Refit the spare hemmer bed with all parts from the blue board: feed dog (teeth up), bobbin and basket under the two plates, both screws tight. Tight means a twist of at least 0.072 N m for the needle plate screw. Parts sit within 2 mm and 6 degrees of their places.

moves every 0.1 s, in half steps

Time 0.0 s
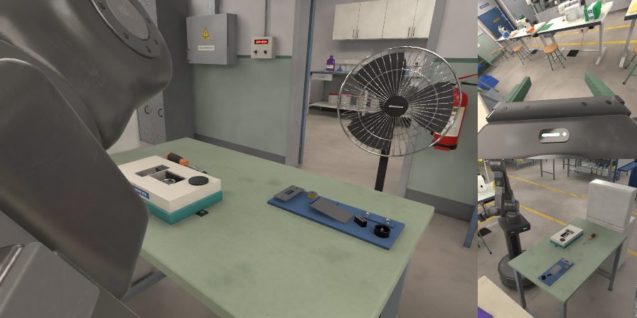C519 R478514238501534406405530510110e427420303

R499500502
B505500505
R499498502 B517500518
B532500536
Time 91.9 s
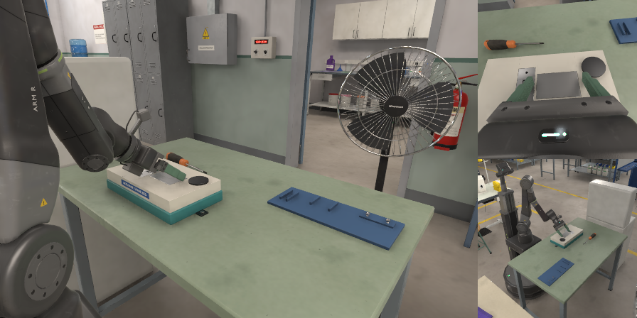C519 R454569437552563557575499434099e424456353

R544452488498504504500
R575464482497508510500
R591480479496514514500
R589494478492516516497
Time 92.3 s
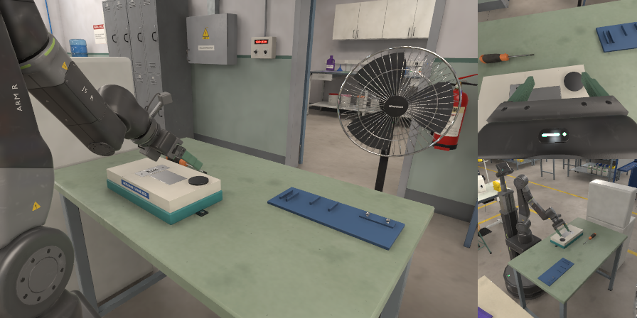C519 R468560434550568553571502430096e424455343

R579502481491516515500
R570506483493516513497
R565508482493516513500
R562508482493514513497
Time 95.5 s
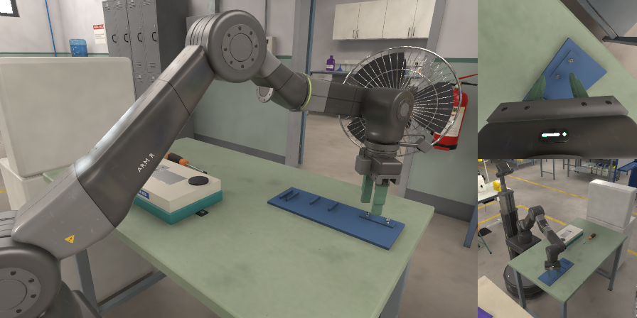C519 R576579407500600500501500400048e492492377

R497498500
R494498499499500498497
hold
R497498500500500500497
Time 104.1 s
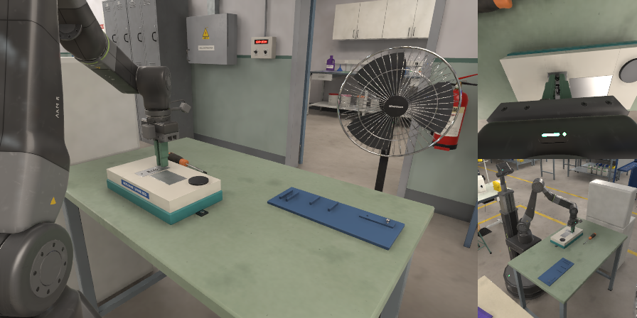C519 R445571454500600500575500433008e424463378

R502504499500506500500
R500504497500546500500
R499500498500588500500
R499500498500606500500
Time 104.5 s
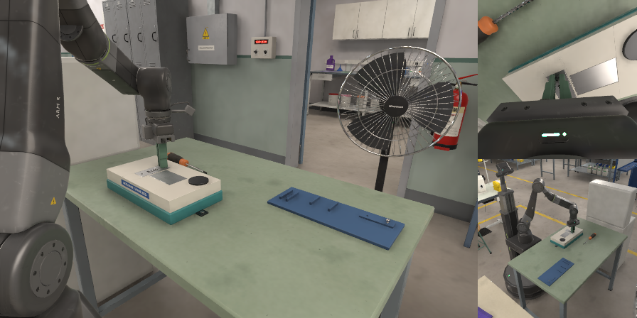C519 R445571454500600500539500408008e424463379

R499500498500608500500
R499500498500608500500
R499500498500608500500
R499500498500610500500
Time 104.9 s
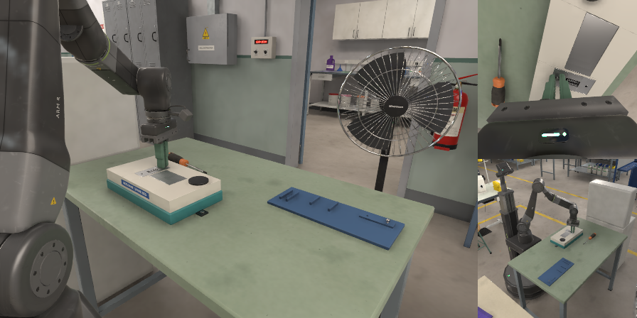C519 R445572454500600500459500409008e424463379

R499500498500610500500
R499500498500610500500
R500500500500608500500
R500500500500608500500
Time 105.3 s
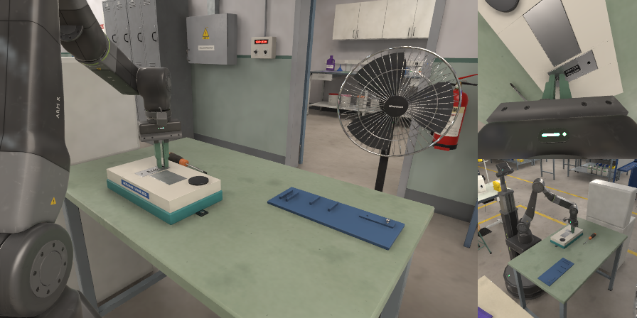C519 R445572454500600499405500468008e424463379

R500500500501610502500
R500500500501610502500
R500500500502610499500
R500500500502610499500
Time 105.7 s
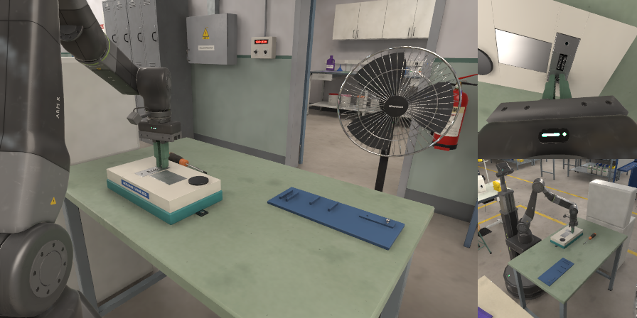C519 R445572454500600500413500549008e424463379

R500500500500608500500
R500500500500608500500
R500500500502610499500
R500500500502610499500
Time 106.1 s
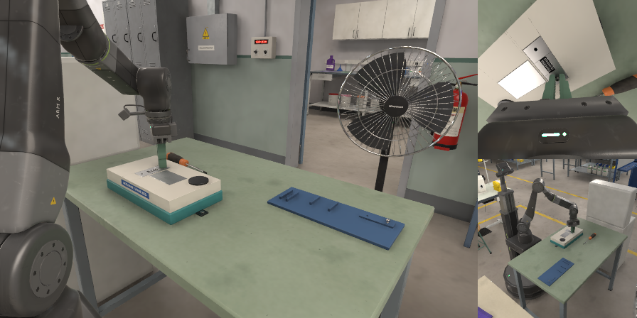C519 R445572454500600500476500597008e424463379

R502500499503610500500
R502500499501610502500
R502500499500608500500
R502500499500608500500
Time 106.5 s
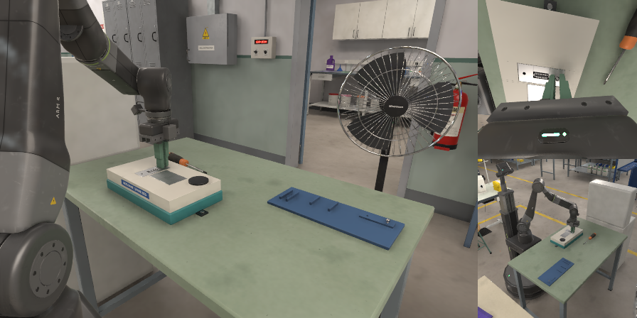C519 R445572454500600500546500589008e424463379

R502500499500610500510
R502500499499610498507
R500500497499602498500
R499498498502564499500
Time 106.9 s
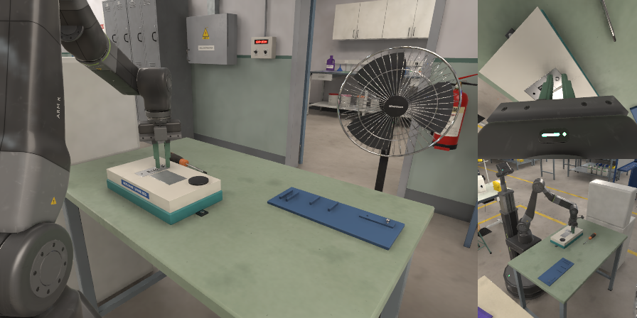C519 R445572454500600500598500522015e424463379

hold
hold
hold
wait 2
R500500497500454500500
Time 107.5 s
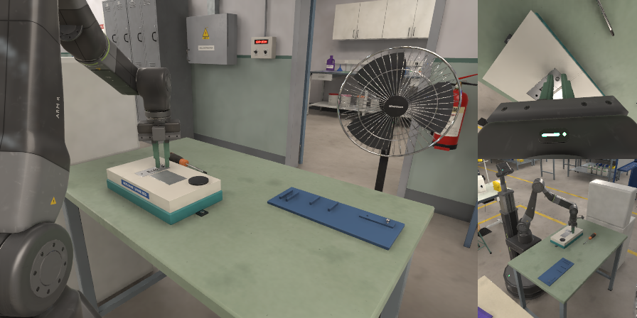C519 R445572454500600500598500518015e424463378

R500500497500408500500
R502498499500392500500
R502498499500392500500
R500498497500390500500
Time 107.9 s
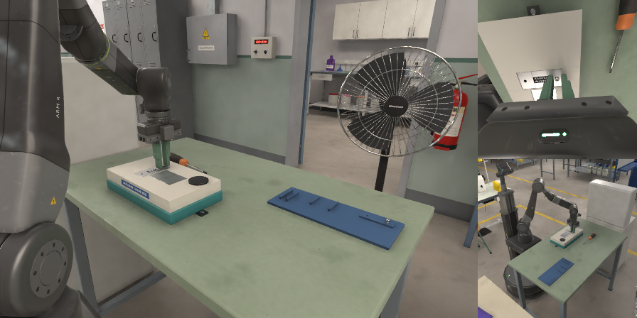C519 R445572454500600500560500580015e424463378

R500498497500390500500
R499498498500390500500
R499500498498390501500
R500500497498390501500
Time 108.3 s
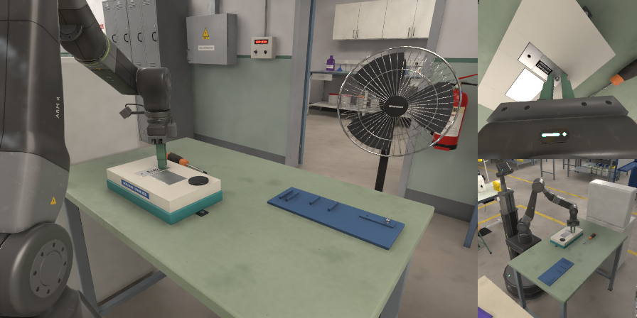C519 R445572454500600500481500598015e424463379

R502498499500390500500
R502498499501390502500
R500498497500392500500
R500498497500392500500
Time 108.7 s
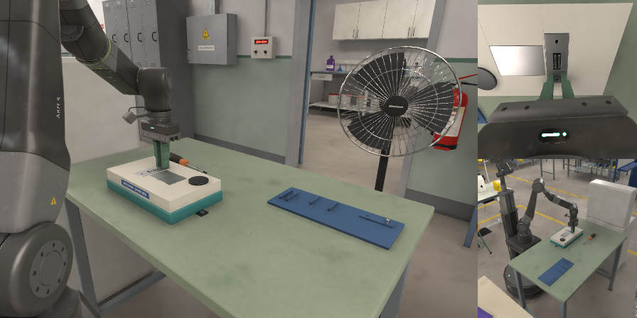C519 R445572454500600500415500552015e424463379

R499498498500390500500
R500498497500390500500
R500498497500390500500
R500498497500390500500
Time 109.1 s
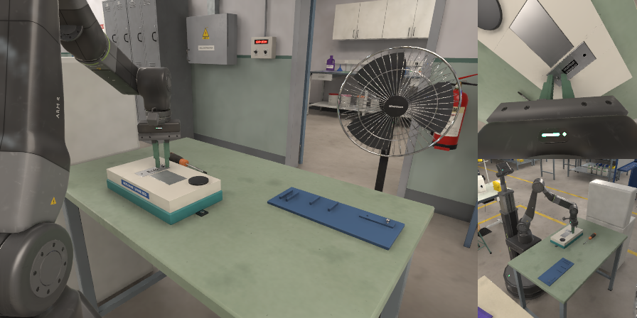C519 R445571454500600500404500472015e424463379

R502500499500390500500
R502500499500390500500
R500498500501390502500
R499498498501390502500
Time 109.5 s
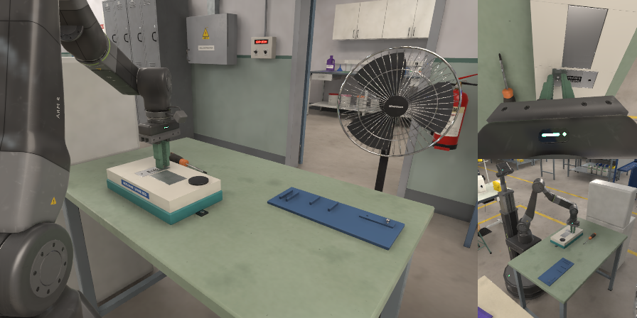C519 R445572454500600500456500410015e424463379

R500498497500392500500
R500498497500392500500
R500498497500390500500
R500498497500390500500
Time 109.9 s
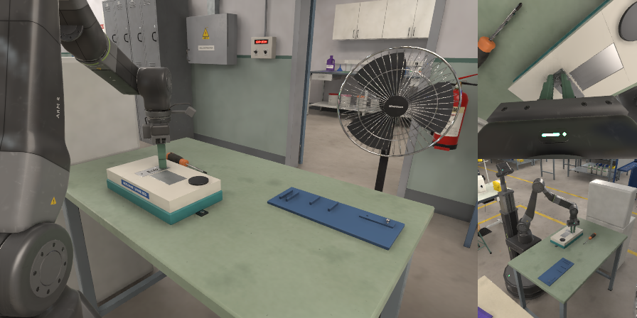C519 R445571454500600499536499407015e424463379

R500498497500390500485
R502500499501390502500
R500500500501406502500
R499498498500482500500
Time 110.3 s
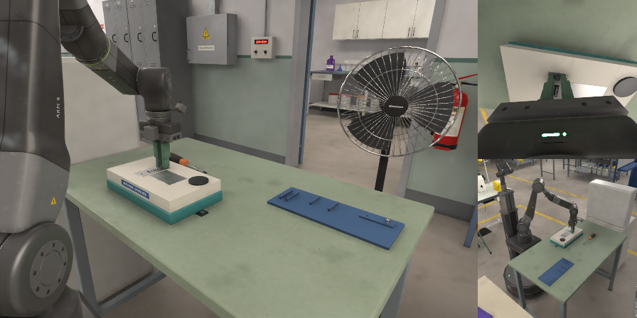C519 R445572454500600500592500460008e424463379

R500498497500564500500
R500498497502602499500
R500498497500610500500
R499498498500610500500
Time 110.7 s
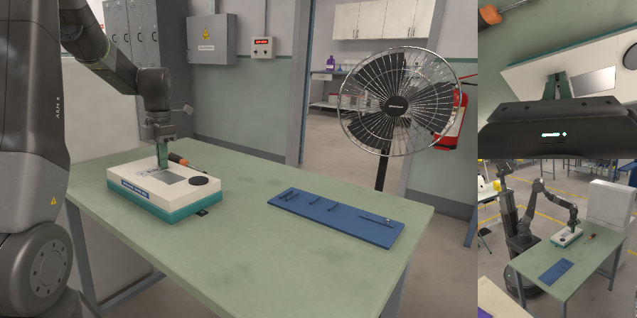C519 R445572454500600500551500414008e424463379

R499498498500610500500
R499498498500610500500
R499498498500610500500
R499498498500610500500
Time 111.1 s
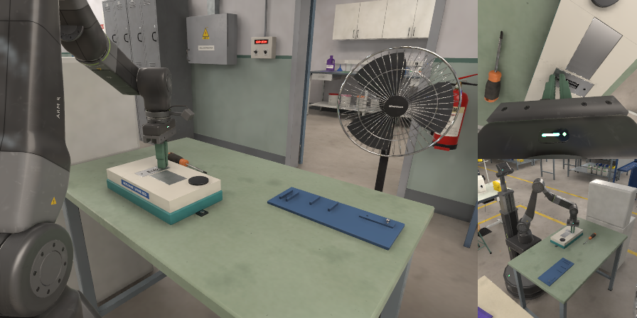C519 R445572454500600500480500402008e424463379

R499498498500610500500
R499498498500610500500
R500498500500610500500
R500498500500610500500
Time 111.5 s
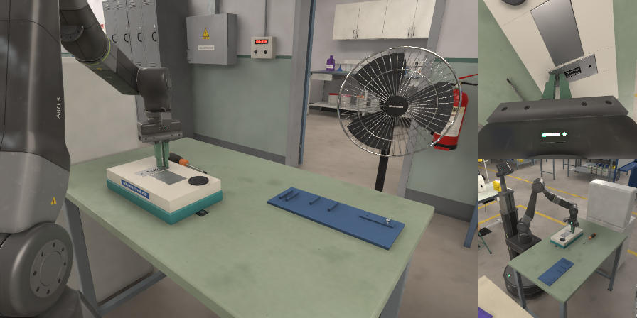C519 R445572454500600499409499458008e424463379

R500498500502610499500
R500498500502610499500
R500498500502608499500
R500498500500608500500
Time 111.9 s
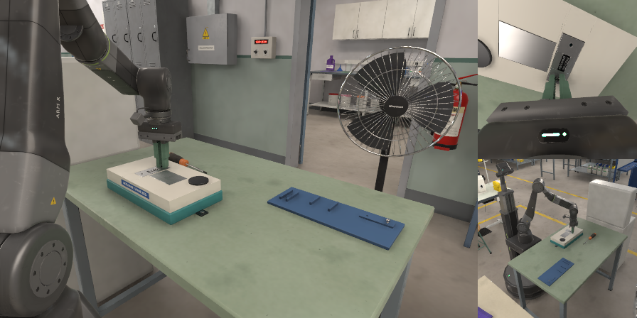C519 R445572454500600500408500538008e424463379

R500498500500610500500
R500498500502610499500
R500498500502610499500
R500498500502610499500
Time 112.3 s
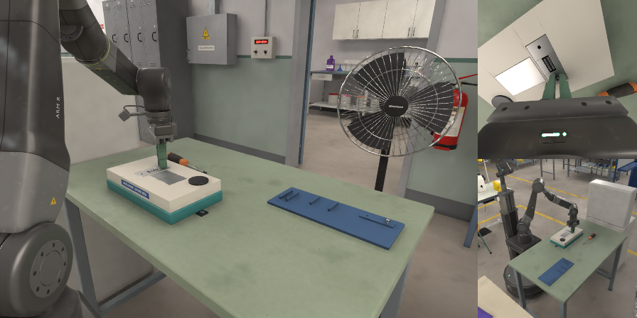C519 R445572454500600500466500594008e424463379

R502498499502610499500
R502498499503610500500
R502498499501610502500
R502498499500610500500
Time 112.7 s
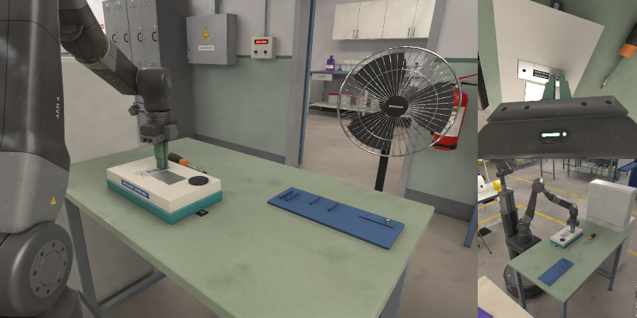C519 R445572454500600500547500589008e424463379

R502498499500610500510
R502498499500608500507
R500498497499602498500
R500498497500564497500
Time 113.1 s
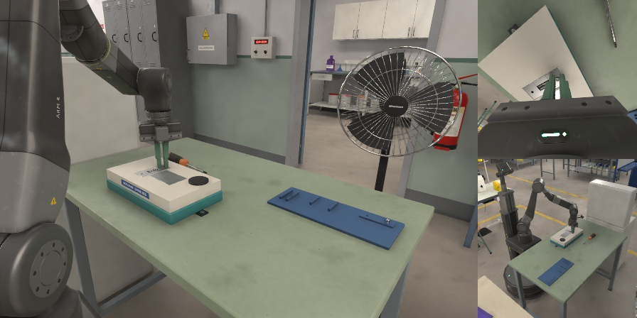C519 R445572454500600500596500528013e424463379

R500498497502522499500
hold
hold
hold
hold
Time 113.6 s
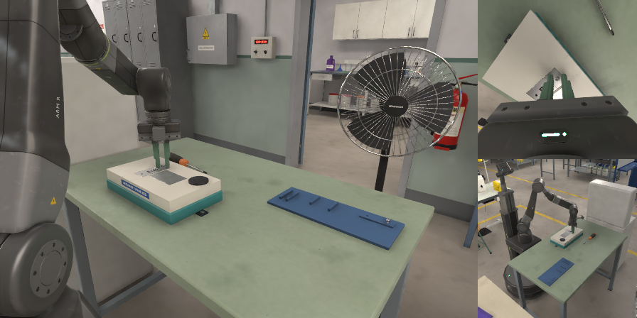C519 R445572454500600500598500518015e424463378

R500498500500454500500
R500498500500408500500
R500500497500392500500
R500500497500390500500
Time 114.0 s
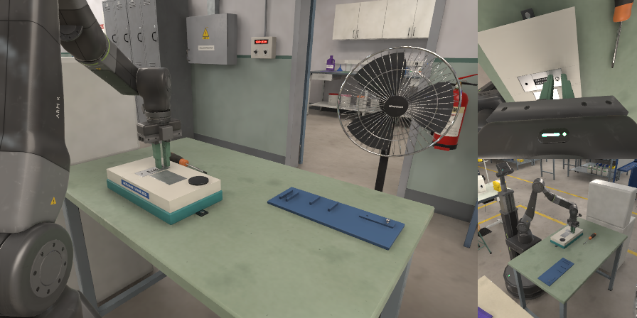C519 R445572454500600500567500574015e424463378

R500498497500390500500
R500498497500390500500
R500498497500390500500
R499498498500392500500
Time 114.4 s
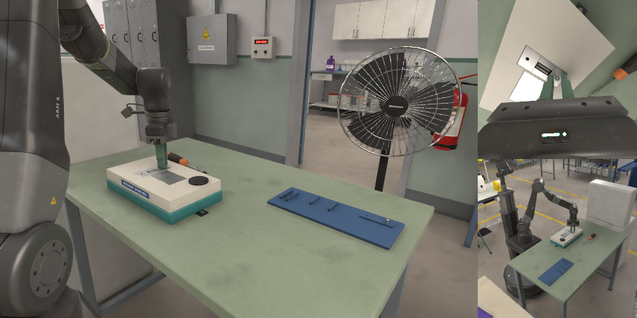C519 R445572454500600500501500600015e424463378

R500498500498392501500
R502498499498390501500
R500500497500390500500
R500498497501390502500
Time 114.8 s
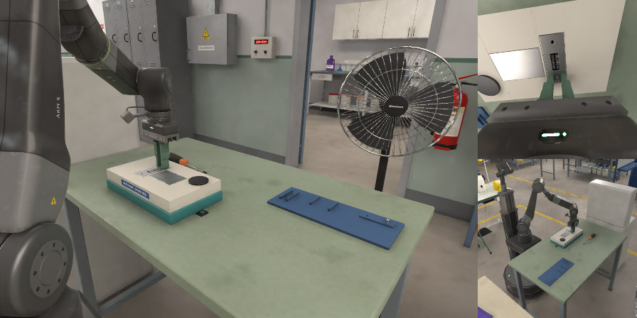C519 R445572454500600500421500561015e424463379

R500498497500390500500
R500498497500390500500
R499498498500390500500
R502498499500390500500
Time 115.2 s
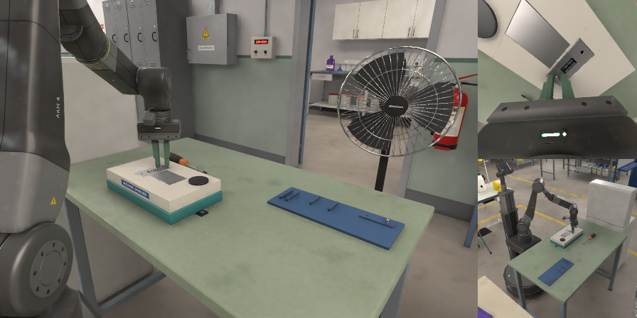C519 R445571454500600500402500482015e424463379

R502500499500390500500
R500500497500392500500
R500498497501392502500
R500498497501390502500
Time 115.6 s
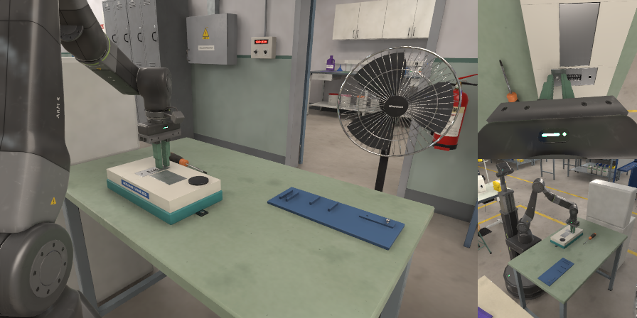C519 R445572454500600500446500416015e424463379

R502498499500390500500
R499498498500390500500
R499498498500390500500
R500498497500390500500
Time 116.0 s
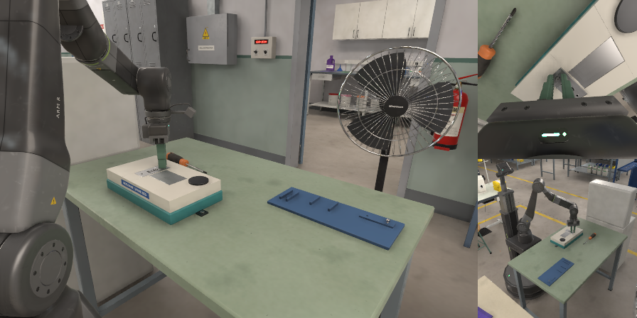C519 R445571454500600499527499404015e424463379

R500498497500390500500
R502498499501390502485
R502498499501390502500
R500500497500406500500
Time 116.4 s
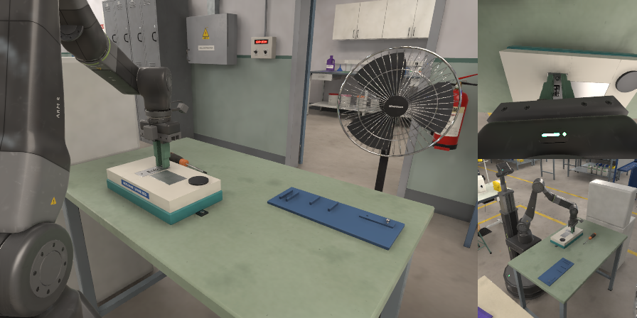C519 R445571454500600500588500453015e424463379

R499500498500482500500
R499498498500564500500
R500498497502604499500
R500498497502610499500
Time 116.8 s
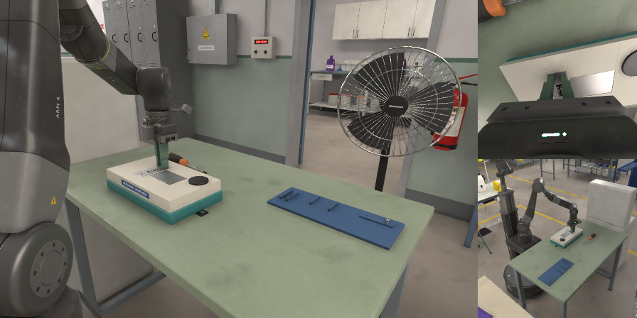C519 R445571454500600500567500426015e424463378

R500498497500610500500
R502498499500610500500
R502498499500610500500
R502498499500608500500
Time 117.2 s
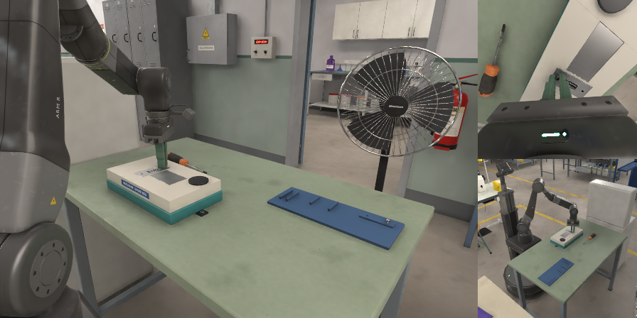C519 R445572454500600499480499402008e424463379

R500498500500608500500
R500498500502610499500
R499498498502610499500
R500498497500610500500
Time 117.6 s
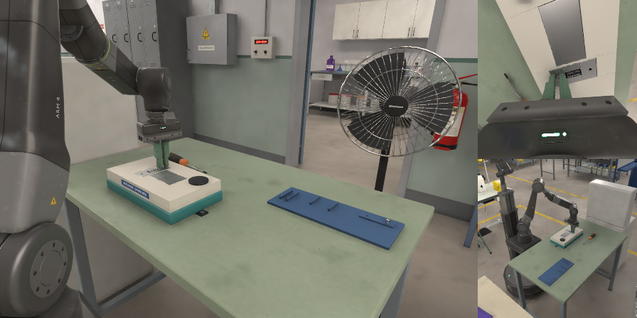C519 R445572454500600500414500448008e424463379

R500498497500610500500
R500498497500610500500
R500498497500610500500
R499498498500610500500
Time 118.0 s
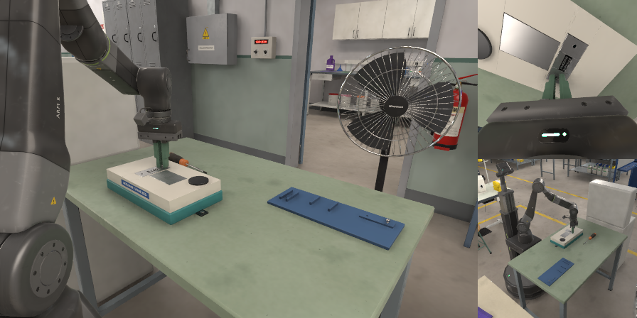C519 R445572454500600500404500529008e424463379

R499498498500610500500
R499498498500608500500
R499498498500608500500
R499498498502610499500
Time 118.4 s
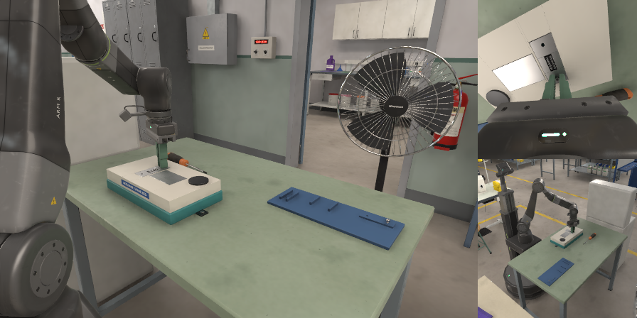C519 R445572454500600500447500585008e424463379

R500498500502610499500
R500498500501610502500
R500498500501610502500
R500498500500610500500
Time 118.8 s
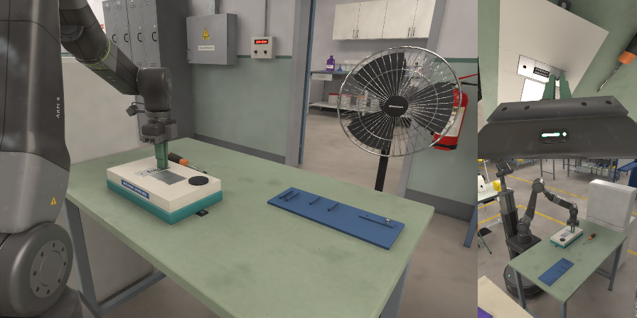C519 R445572454500600500537500593008e424463379

R500498500502610499500
R500498500502610499510
R500498500502610499507
R500498500500602500500
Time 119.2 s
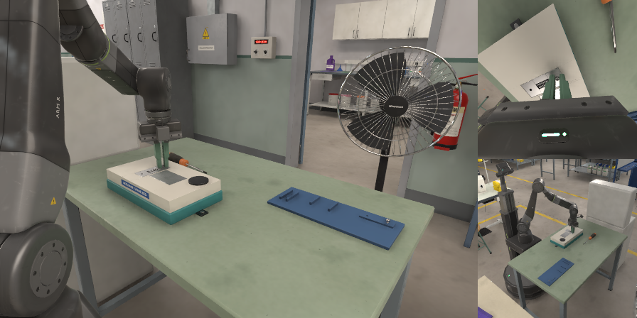C519 R445572454500600500593500536010e424463379

R500498500500564500500
R500500497
hold
hold
hold
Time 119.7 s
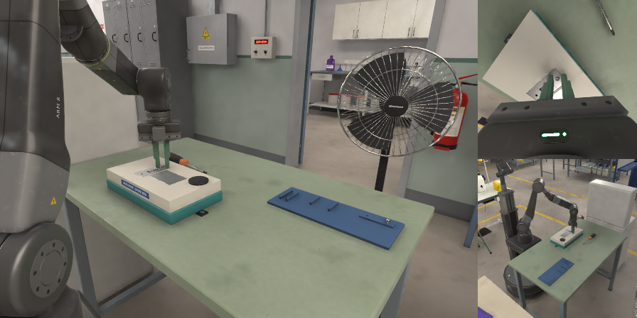C519 R445572454500600500598500518015e424463379

hold
R500498497500456500500
R500498497501412502500
R500498500501396502500
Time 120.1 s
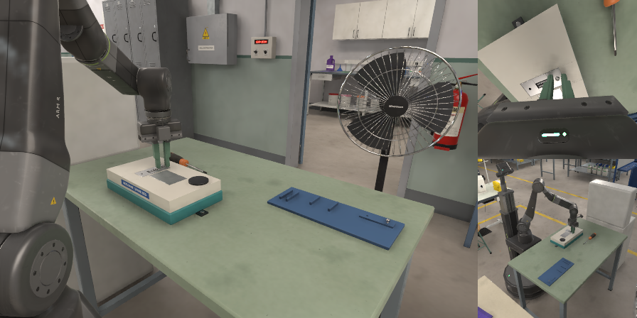C519 R445572454500600500582500557015e424463379

R502498499500396500500
R500498497500396500500
R500500497500396500500
R500500497500396500500
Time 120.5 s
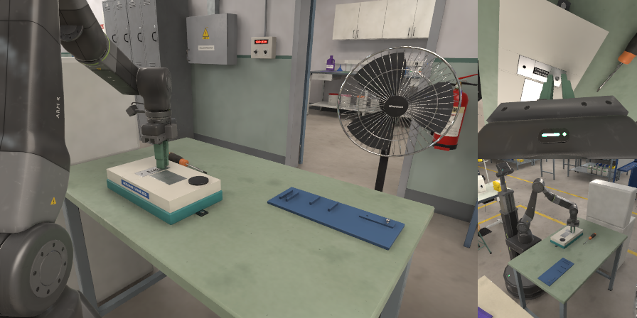C519 R445572454500600500517500598015e424463379

R499498498501394502500
R499498498501394502500
R502498499500396500500
R500498497500396500500
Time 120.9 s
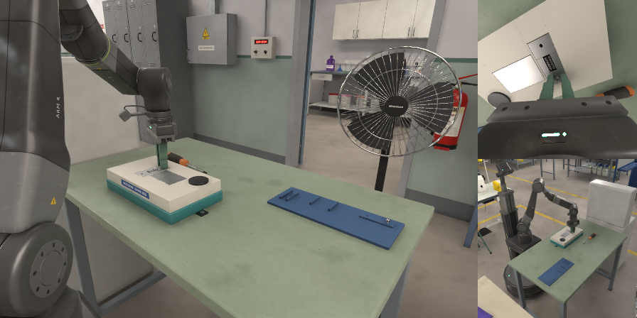C519 R445572454500600500442500581015e424463379

R500498497500396500500
R500498497500396500500
R502500499500394500500
R502500499500394500500
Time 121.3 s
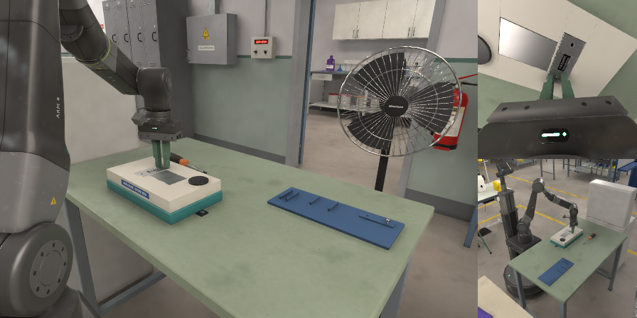C519 R445572454500600500401500515015e424463379

R500498497500396500500
R499498498500396500500
R499498498500396500500
R500498497500396500500
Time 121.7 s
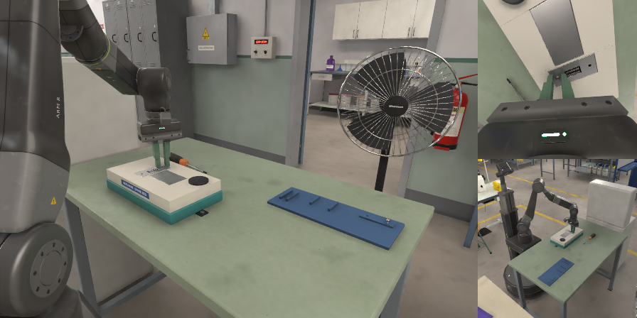C519 R445572454500600499419500441015e424463379

R500498497501396502500
R502500499501394502500
R502500499500394500500
R500498497500396500500
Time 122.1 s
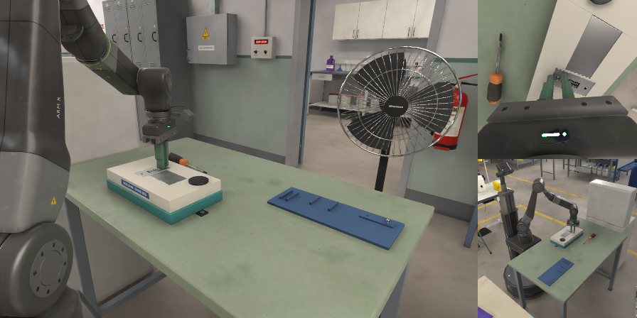C519 R445572454500600500476500403015e424463379

R500498497500396500500
R500498497500396500500
R499498498500396500485
R500498500501394502500
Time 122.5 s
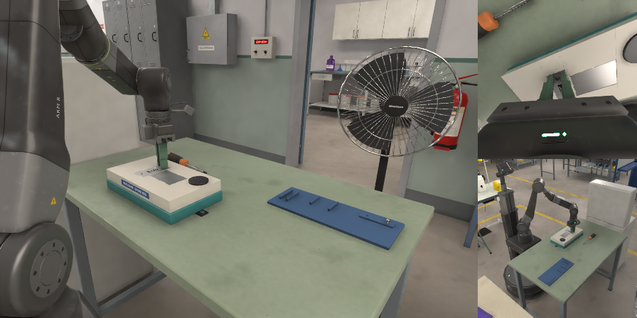C519 R445572454500600499560499420015e424463379

R502498499501408502500
R500500497502484499500
R500500497502562499500
R499500498500598500500
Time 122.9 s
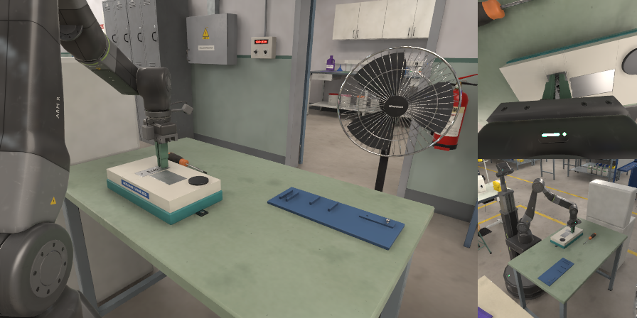C519 R445572454500600500557500418007e424463378

R499500498500606500500
R499500498500606500500
R499500498500606500500
R499500498500606500500
